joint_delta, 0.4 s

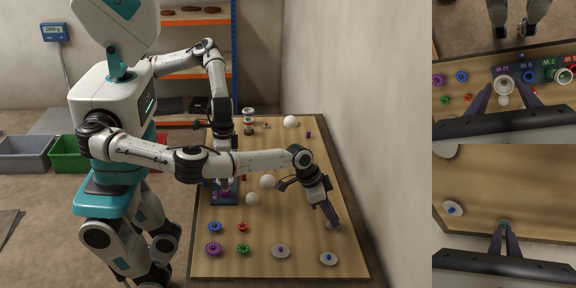R joints 89 23 -98 47 -98 58 -151, 745 -238 38, 47 0 -88, 0 100 0, 11. L joints 112 -11 -108 74 -63 76 -97, 405 -122 96, 0 0 -100, -6 100 0, 69. Torso joints 348. Base. Camera 518 -1183 900, -11 84 -53, 99 10 -4

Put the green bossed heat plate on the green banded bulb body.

R506503501505501506500497 L531571498526499516461500 T501 B500500500
